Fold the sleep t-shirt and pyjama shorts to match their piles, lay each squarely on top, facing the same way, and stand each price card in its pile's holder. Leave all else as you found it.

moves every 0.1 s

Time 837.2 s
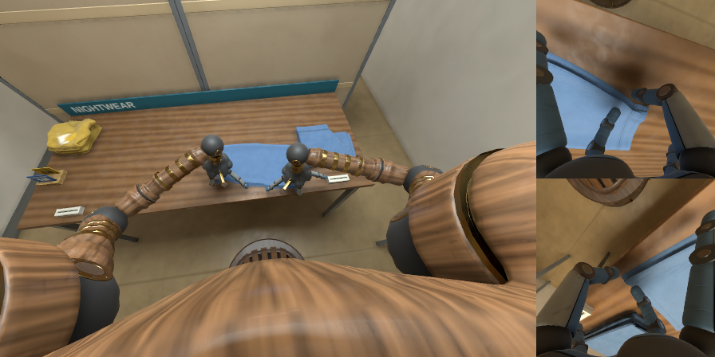C563 R534704346512599502484500599035t500472679i644500659m500527679r354500658e625629314 L437704358486599506461500408036t500528679i646500657m500472679r354500658e372640283

R498497503501502500500 L500493499
R496495508501504501500 L500488499
R495494510501505501500 L499490500500501500500
R495494511501506501500 L500495500500502499500
R494494513502507502500 L500498500500504498500
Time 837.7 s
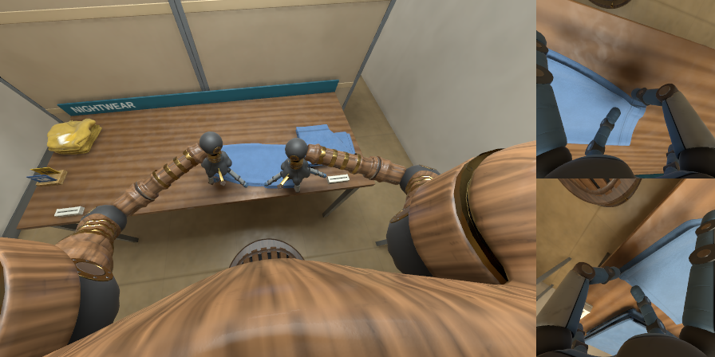C563 R532702350511599502491499600035t500472679i644500659m500527679r354500658e622631314 L437700359487599506460500408036t500528679i646500657m500472679r354500658e371639283

R494493515502507503500 L500499500500506498500
R493491517502508503500 L500499501501507498500
R492491519503510503500 L501499503501507498500
R491492521503511503500e490504505 L502499505500509497500
R492492524503513503500e490504506 L502499507500510497500
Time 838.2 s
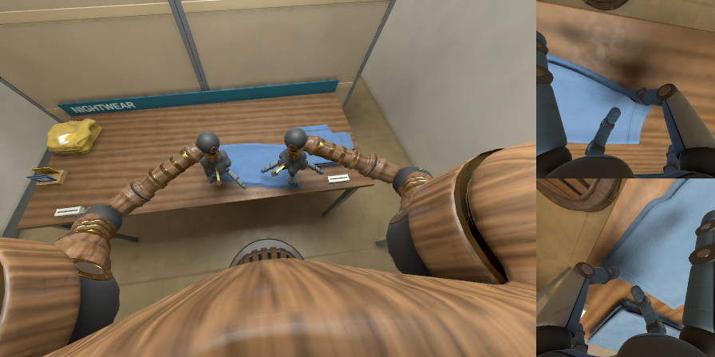C563 R528698361506600505509495599035t500472679i644500659m500527679r354500658e618634316 L438700361492599508448502415036t500528679i646500657m500472679r354500658e369637283

R492493526504514504500e489506504 L502500510501511497500
R492495526504515504500 L503500512501512496500
R492497526504516502500 L503499514501512496500e496490510
R494499526503517500500 L504499516501512496500
R494500525502518499500 L504499518501513496500
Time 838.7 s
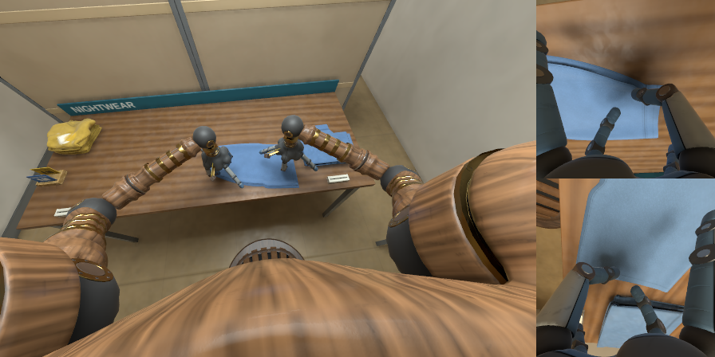C563 R524695376504600508539491592035t500472679i644500659m500527679r354500658e610638318 L440700368500600510430507429036t500528679i646500657m500472679r354500658e366632287

R495501525502518499500 L504499518501514495500
R497501524503517499500e482501512 L504500517501513495500
R498501524503517499500e484499513 L504500516501513496500
R499501524503517499500e483499512 L504500514501513496500
R499502523502516499500e483499511 L503500512501512496500
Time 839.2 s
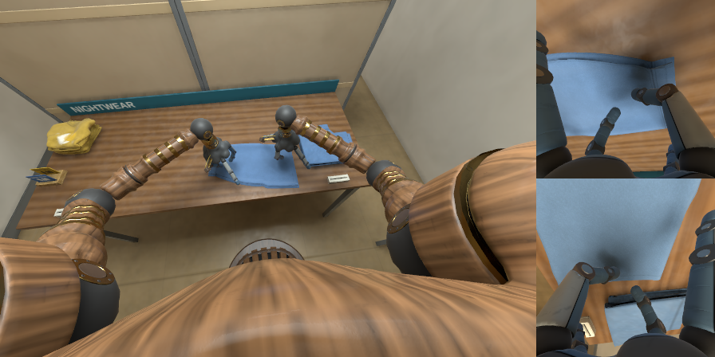C563 R522696390509599509567487573035t500472679i644500659m500527679r354500658e600639324 L443700378511599509415514450036t500528679i646500657m500472679r354500658e367628293

R499502522502515499500e483498512 L502500510501511497500
R499502522502514499500e484498512 L502500507501510497500
R499502522502512499500e485496512 L502499505501509497500
R500503521502510499500e486495512 L500499503501507497500
R500506521502509499500e486495511 L500500501500506498500
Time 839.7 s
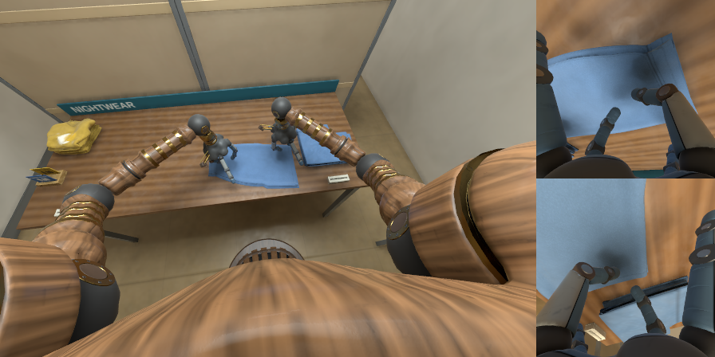C563 R522699403514599507583484553035t500472679i644500659m500527679r354500658e592637330 L444701382518598507408519466036t500528679i646500657m500472679r354500658e367626295

R500509520502508499500e486496511 L500501500500505498500
R501511514501506499500e489498507 L500505500500503499500
R501512507501504500500e493500503 L500510499
R500512502 L501512498
R500512499 L501512498
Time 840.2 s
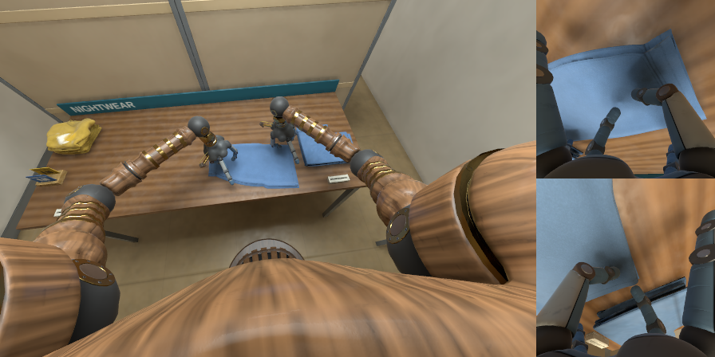C563 R522705410516599507588483544035t500472679i644500659m500527679r354500658e587636333 L444705382520598506407521471036t500528679i646500657m500472679r354500658e367627295

R500507498501500500500 L500507499
hold
hold
hold
R501500499
hold
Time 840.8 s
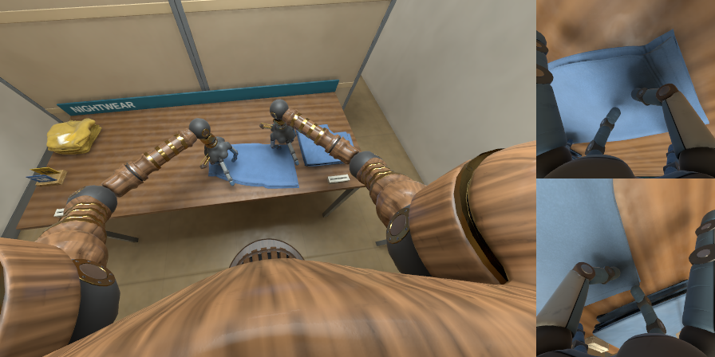C563 R522707410516598508588483544035t500472679i644500659m500527679r354500658e587637332 L444707382520598506407521471036t500528679i646500657m500472679r354500658e368628295

R501500499
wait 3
R501501499 L500501499
R501503499 L500503499
R500505499 L501505499
R500505499 L501505499
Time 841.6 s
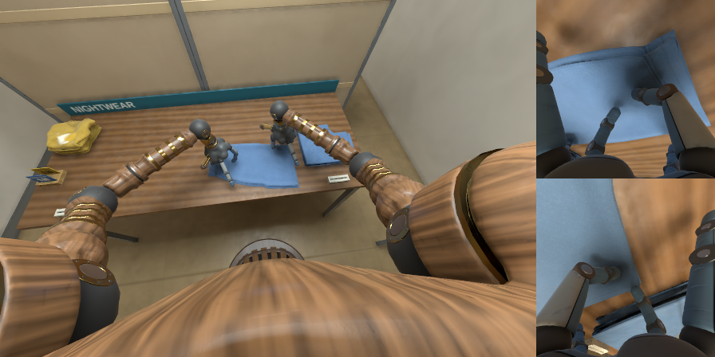C563 R522709410516598508588483544035t500472679i644500659m500527679r354500658e587638332 L444708382520598506407521471036t500528679i646500657m500472679r354500658e368628294

R500505499 L500505499
R500503499 L500503499
R500501499 L500501499
hold
hold
R500502499 L500501499
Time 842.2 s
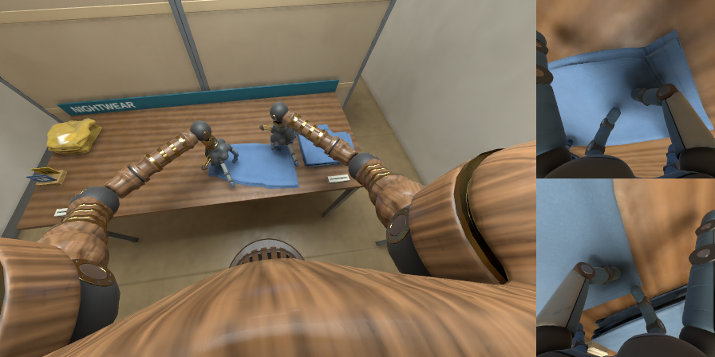C563 R522710410516598508588483544034t500473678i644500659m500527679r354500658e586638332 L444710382520598506407521471035t500527679i646500657m500472679r354500658e369629294

R500503499 L500502499
Rt500498501
Rt500497502 Lt500502501
R499502501500499500500t500496502 L500501498500499500500
R497502503500497499500 L499501496500497500500
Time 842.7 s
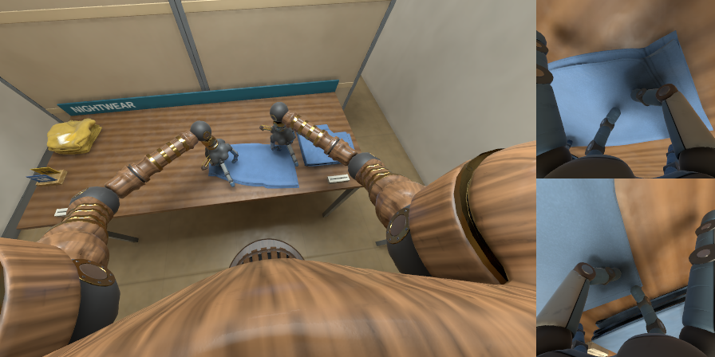C563 R522711410515599508588483544033t500475678i644500659m500527679r354500658e586638332 L444710382519598506407520470034t500526678i646500657m500472679r354500658e369629294

R494501505501496499500t500495502 L499501494500496499500t500503502
R492501507501495499500t500494503 L498500492500495499500t500504502
R490501508501494499500 L498500491500494500500
R488501508501493499500t500493503 L497501490500493500500t500505502
R487501508501493499500e489490512 L497501490500492500500t500505502
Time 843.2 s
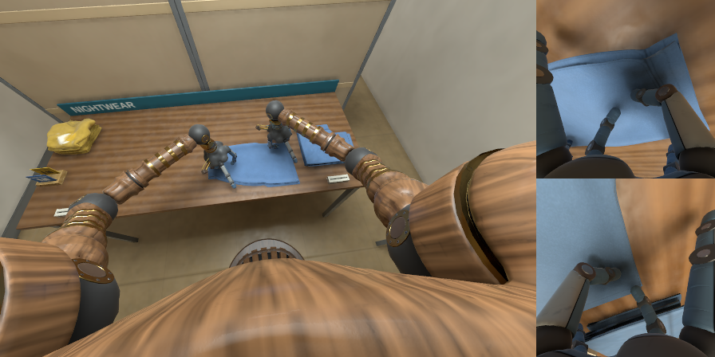C563 R517710415516598510583482553033t500474678i644500659m500527679r354500658e582636336 L442710379519598508410521461034t500526678i646500657m500472679r354500658e367632289

R486501508501493499500t500493503 L498500489500492500500t500506503
R487502509502493499500t500493503 L497501489500493500500
R487502508502493499500t500493503 L498501489500493499500t500506502
R487501508501493499500 L498501490500493500500t500506502e498504492
R486502508501493499500t500492504 L499501490500493500500
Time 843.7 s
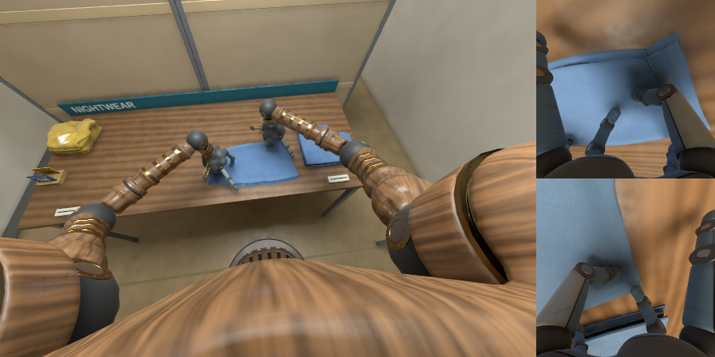C563 R510710420516598513574479564034t500473678i644500659m500527679r354500658e577632342 L441710374518598511417521449035t500527678i646500657m500472679r354500658e366634283

R488502507501494499500 L499501491499493500500
R489502505502494500500 L500501492499494500500t500506503
R491502504502495500500t500492503 L500501493500496500500
R493502502501497499500 L500501494500497500500
hold
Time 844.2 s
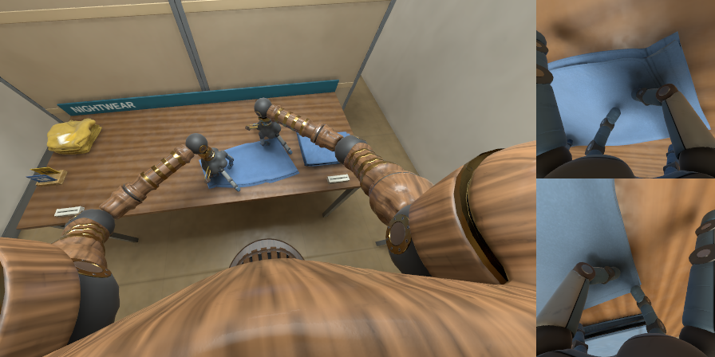C563 R504710423516597516567478570035t500473679i644500659m500527679r354500658e572629344 L440710371516598513422520441036t500528679i646500657m500472679r354500658e365636279

R499503500 L501502498500499499500t500506502
hold
Rt500492503
R500503499501500500500
R497502501501498500500 L501502497500498500500
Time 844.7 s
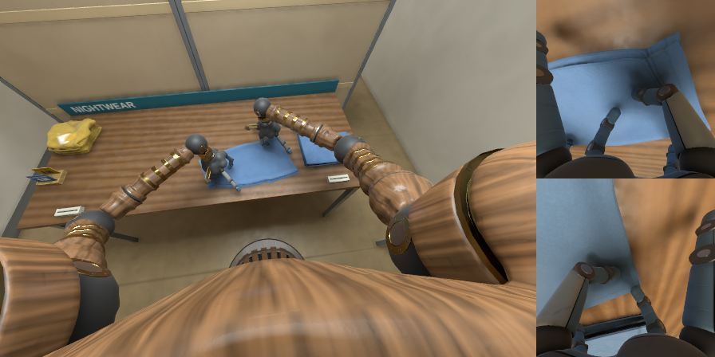C563 R504710423516597516567478571035t500472679i644500659m500527679r354500658e572629344 L440710370516598513422521441036t500528679i646500657m500472679r354500658e366637278

R494502502501497500500 L500501495500497500500
R492502503501496499500 L500501494500496500500
R491503503501496499500 L500502494500495500500
R490503503501496500500 L501502493500495499500t500506503
R490502503501495500500e491494505 L501501493500495499500
